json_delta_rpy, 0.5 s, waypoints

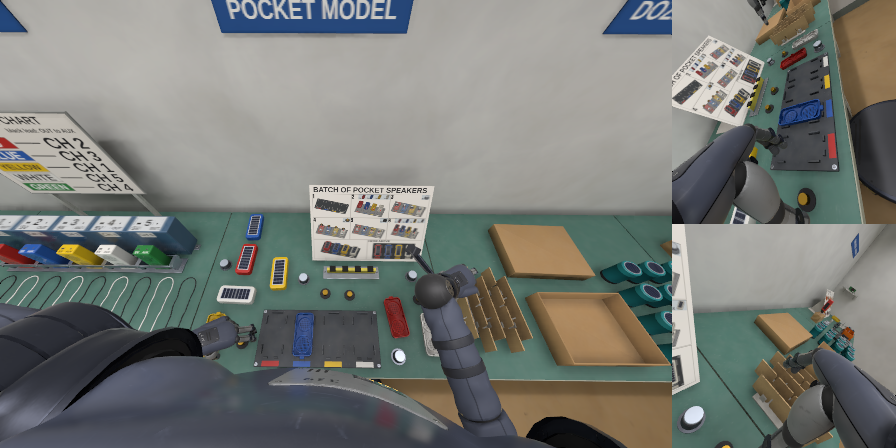R 422 -254 179, 20 -12 -97, 54 -81 22, 96, tips 15 -12 123, 23 106 124, 6 106 125, -10 40 66, -21 39 60. L 151 300 113, 0 1 -100, -66 75 0, 82, tips 15 2 125, 24 -96 126, 6 -95 125, -10 -40 66, -22 -39 59. Base. Camera 121 14 801, 57 11 -81, 20 -98 0

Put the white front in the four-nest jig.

{"right": {"position": {"x": -109.0, "y": -12.2, "z": -46.6}, "rotation": {"roll": 7.3, "pitch": 11.9, "yaw": -24.5}, "thumb": {"thumb_x": -0.1, "thumb_y": 0.2, "thumb_z": 0.1}, "middle": {"middle_x": -0.5, "middle_y": 0.0, "middle_z": 0.0}, "ring": {"ring_x": 0.2, "ring_y": 0.1, "ring_z": 0.7}, "little": {"little_x": 0.3, "little_y": -0.6, "little_z": 0.4}}, "left": {"position": {"x": 0.1, "y": 0.1, "z": -0.2}, "thumb": {"thumb_x": 0.6, "thumb_y": -0.7, "thumb_z": 0.0}, "index": {"index_x": 0.0, "index_y": -0.2, "index_z": 0.0}, "middle": {"middle_x": 0.0, "middle_y": -0.2, "middle_z": 0.0}, "ring": {"ring_x": 0.0, "ring_y": 0.1, "ring_z": -0.2}, "little": {"little_x": 0.2, "little_y": 0.0, "little_z": -0.3}}}
